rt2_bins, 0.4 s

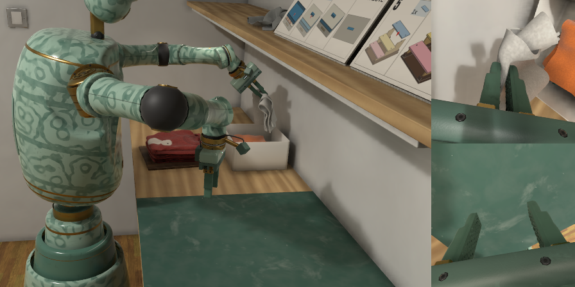R 383 -286 141, 0 0 -100, -41 -91 0, 60. L 679 233 263, 75 0 -67, -67 1 -75, 8. Base. Camera 129 -1407 693, 21 91 -35, 98 -21 5

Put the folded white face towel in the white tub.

0 128 128 128 128 128 128 117 157 128 112 128 153 128 245 128 128 128
